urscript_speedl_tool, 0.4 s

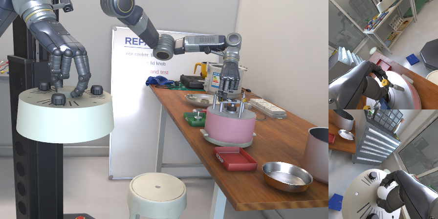R -189 154 631, 0 100 0, 89 0 -45, 32, tips 14 24 124, 23 70 125, 6 71 125, -10 43 56, -22 42 51. L 260 273 1202, 0 100 1, 19 -1 98, 15, tips 14 -32 124, 24 -62 125, 7 -63 125, -10 -40 61, -21 -40 55. Base. Camera 460, 2 28 96, 100 -9 0

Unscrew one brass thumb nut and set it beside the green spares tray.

speedl(in_tool([0.000, 0.000, 0.000, 0.00, 0.00, 0.00]), a=5) # right
rq_move(209) # right
set_thumb([0.000, 0.000, 0.000]) # right
set_index([0.002, 0.003, 0.000]) # right
set_middle([0.000, 0.000, 0.000]) # right
set_ring([0.000, 0.000, 0.000]) # right
set_little([0.000, 0.000, 0.000]) # right
speedl(in_tool([0.003, -0.003, 0.002, 0.00, 0.00, -2.07]), a=5) # left
rq_move(254) # left
set_thumb([0.000, 0.000, 0.000]) # left
set_index([0.000, 0.000, 0.000]) # left
set_middle([-0.002, 0.003, 0.000]) # left
set_ring([0.000, -0.003, -0.008]) # left
set_little([-0.003, -0.003, -0.007]) # left
set_base([0.000, 0.000, 0.000])
